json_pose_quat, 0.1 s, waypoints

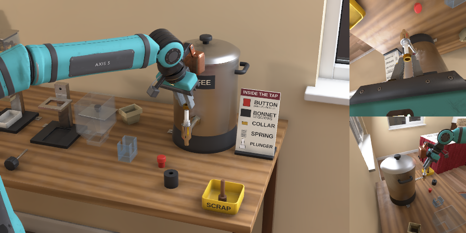R 434 -416 1021, 39 -22 -89, 50 87 0, 21. Base. Camera -1035 -530 1731, 89 9 -46, 9 -100 -2
{"arm": {"position": [0.434, -0.416, 1.021], "rotation": [0.224, 0.252, 0.940, -0.059], "gripper": 0.021}, "base": [0.000, 0.000, 0.000]}

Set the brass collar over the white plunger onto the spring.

{"arm": {"position": [0.434, -0.416, 0.990], "rotation": [0.223, 0.251, 0.940, -0.061], "gripper": 0.016}, "base": [0.000, -0.001, 0.000]}
